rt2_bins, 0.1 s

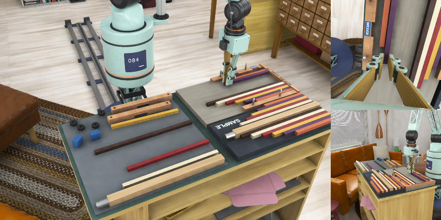R 576 317 60, 0 -1 -100, 100 8 0, 14. Camera 1735 -456 927, -74 29 -61, 37 93 0

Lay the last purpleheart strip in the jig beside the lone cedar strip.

0 126 128 127 128 128 128 244
